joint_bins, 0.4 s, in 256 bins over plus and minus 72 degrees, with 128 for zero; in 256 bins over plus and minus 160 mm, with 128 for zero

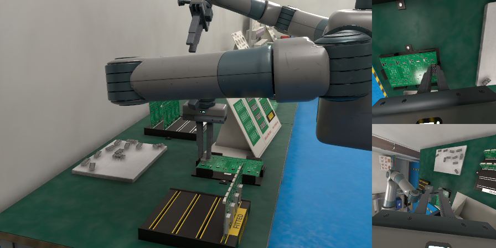R joints 97 52 -78 84 -47 87 29, 616 -235 368, -11 70 -71, 11 -70 -71, 30. L joints 83 13 -97 112 -101 80 21, 474 -53 53, 2 -8 -100, 98 18 0, 15. Torso joints 669. Base. Camera 6 987 516, 44 -85 -30, -89 -46 1

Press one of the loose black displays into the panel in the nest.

128 128 128 128 128 128 128 59 127 128 127 128 127 127 128 0 128 128 128 128
